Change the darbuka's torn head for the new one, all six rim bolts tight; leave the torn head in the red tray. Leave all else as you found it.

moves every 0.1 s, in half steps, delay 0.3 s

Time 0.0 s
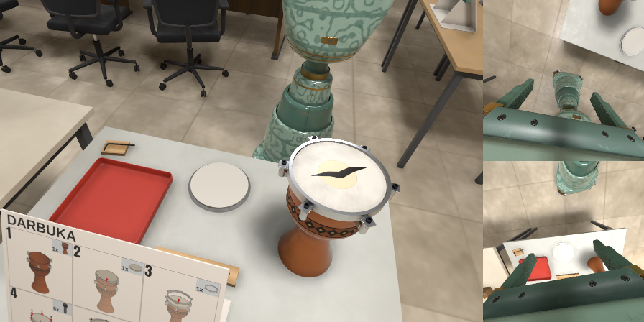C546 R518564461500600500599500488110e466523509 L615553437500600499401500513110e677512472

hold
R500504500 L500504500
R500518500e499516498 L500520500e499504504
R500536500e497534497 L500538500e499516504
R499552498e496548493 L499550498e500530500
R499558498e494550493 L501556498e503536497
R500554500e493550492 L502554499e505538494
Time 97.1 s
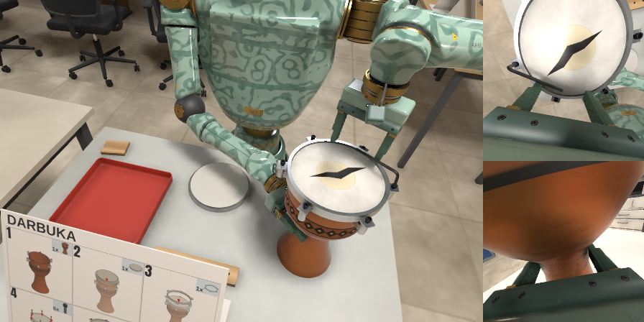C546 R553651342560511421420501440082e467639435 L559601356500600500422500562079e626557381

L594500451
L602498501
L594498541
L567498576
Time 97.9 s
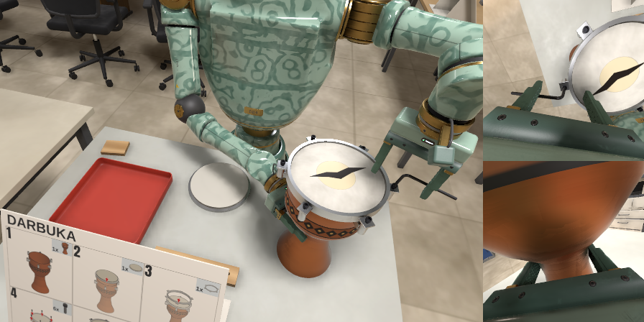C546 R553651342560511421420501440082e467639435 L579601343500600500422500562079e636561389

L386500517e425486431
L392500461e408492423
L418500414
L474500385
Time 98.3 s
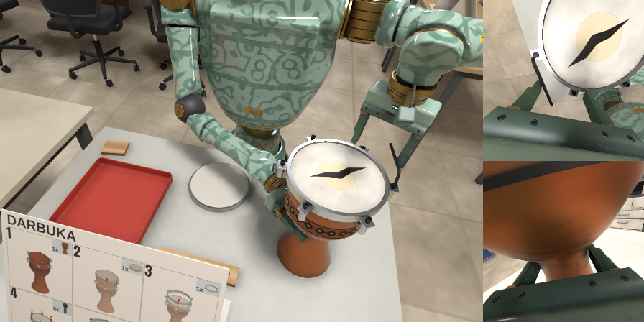C546 R553651342560511421420501440082e467639435 L570601358500600499422501562079e635559388

L529500383
L575498415
L596498459
L601498509
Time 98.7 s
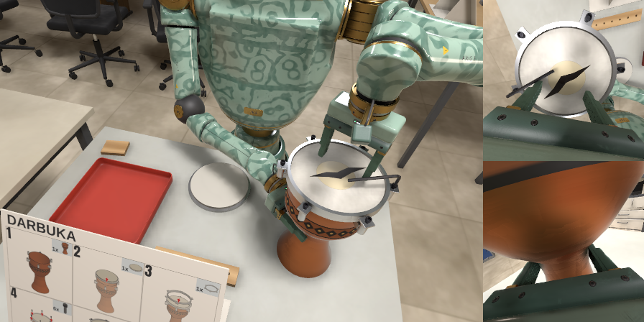C546 R553651342560511421420501440082e467639434 L554601344500600501422500562079e618558375

L591498546
L562498569
L530498579
L500498571
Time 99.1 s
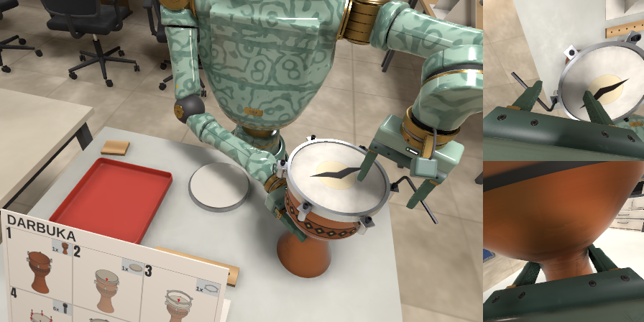C546 R553651342560511421420501440082e467639434 L574601335500600500422499562079e630561383

L483496555
L475494535
L477492520
L483492505
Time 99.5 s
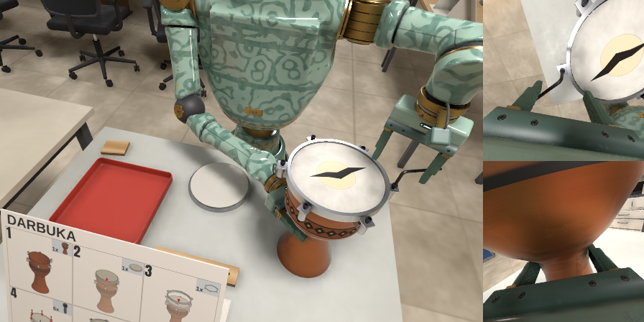C546 R553651342560511421420501440082e467639434 L580600348500600499422500562079e637561390

L492494494
L502496479
L511498466498500501500
L514504448486500510500
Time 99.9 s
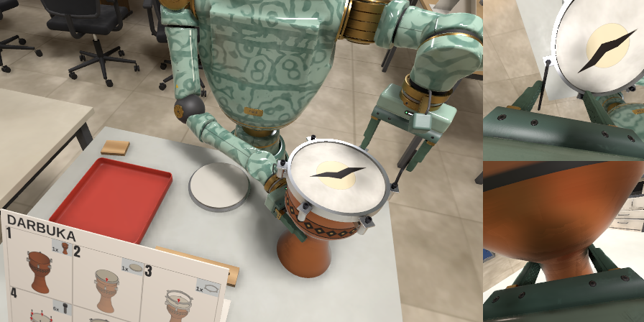C546 R553651342560511421420501440082e467639434 L575599352500600500421500562079e636560389

L510508436478500517500
L510506455481500514500
L503500482
L499498498
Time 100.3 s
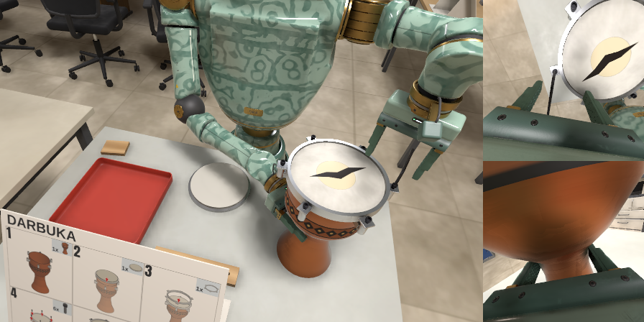C546 R553651342560511421420501440082e467639434 L577600343495600495421500562079e636563389

hold
hold
hold
L501500502500500500460
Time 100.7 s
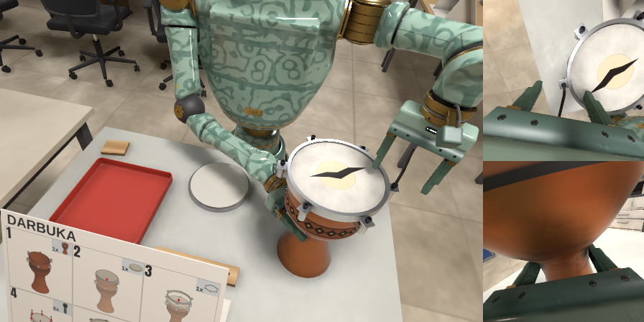C546 R553651342560511421420501440082e467639434 L578600339491599489421500562079e637564389

L501500502500500500460
L500498500500500500460
L500498500500500500460
hold
hold
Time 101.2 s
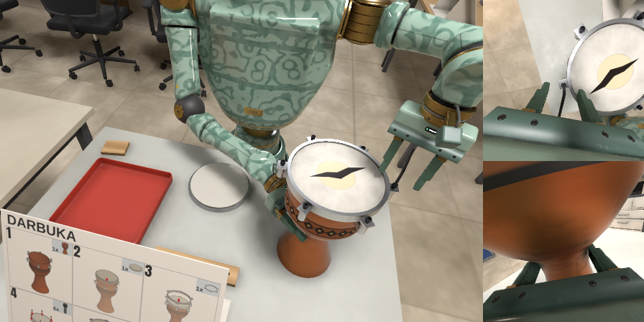C546 R553651342560511421420501440082e467639434 L578600339491599489421500562040e637564390

hold
hold
L498500501504474499500
L496498501511428495500
L494498500517392493500
